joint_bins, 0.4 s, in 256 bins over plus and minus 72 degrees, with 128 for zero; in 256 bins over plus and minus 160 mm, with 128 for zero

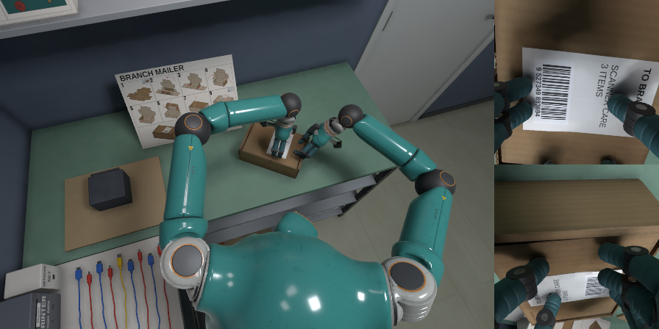R joints 75 48 -57 91 97 -72 -115, 494 -53 101, 0 48 -88, -98 17 10, 39, tips 0 -31 147, 12 25 146, -12 25 146. L joints 100 33 -85 79 97 -80 -125, 503 24 96, 3 0 -100, 98 -17 3, 61, tips 0 34 145, 12 -43 147, -12 -44 147. Torso joints 485. Base. Camera -42 102 959, 46 4 -89, 11 -99 1

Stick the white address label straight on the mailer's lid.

128 128 128 129 128 128 128 76 128 130 127 128 128 128 128 128 128 128 131 127 136 121 133 135 184 128 146 128 128 110 128 128 111 127 128 128 128 128
